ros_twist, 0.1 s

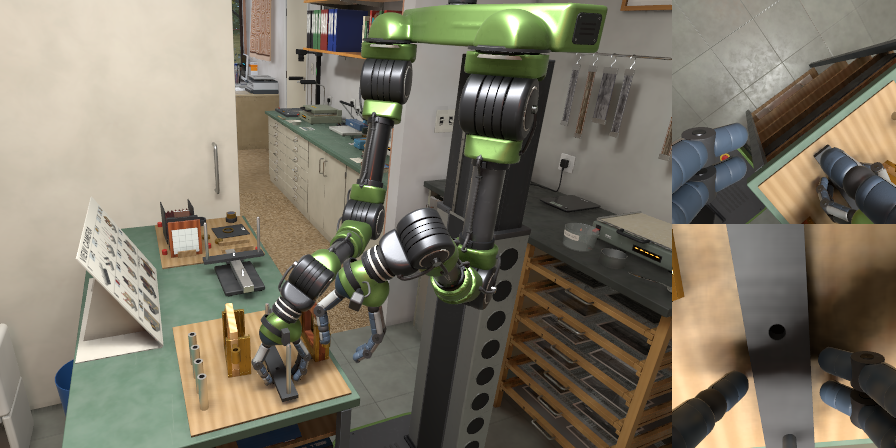R 482 134 901, 0 7 -100, -100 0 0, 44, tips 0 -31 146, 12 30 146, -12 30 146. L 431 330 1108, 26 0 -97, 74 -64 20, 46, tips 0 32 145, 12 -31 147, -12 -31 147. Base. Camera 723 940 1605, -37 -85 -38, -92 39 4

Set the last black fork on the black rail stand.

right_twist: {linear: {x: 0.000, y: 0.000, z: 0.000}, angular: {x: 0.00, y: 0.00, z: 0.00}}
right_gripper: {position: 0.017}
right_thumb: {thumb_x: 0.000, thumb_y: 0.035, thumb_z: -0.009}
right_index: {index_x: 0.000, index_y: -0.012, index_z: -0.004}
right_middle: {middle_x: 0.000, middle_y: -0.012, middle_z: -0.004}
left_twist: {linear: {x: 0.000, y: 0.000, z: 0.000}, angular: {x: 0.00, y: 0.00, z: 0.00}}
left_gripper: {position: 0.046}
left_thumb: {thumb_x: 0.000, thumb_y: 0.000, thumb_z: 0.000}
left_index: {index_x: 0.000, index_y: 0.000, index_z: 0.000}
left_middle: {middle_x: 0.000, middle_y: 0.000, middle_z: 0.000}
cmd_vel: {linear: {x: 0.000, y: 0.000}, angular: {z: 0.00}}
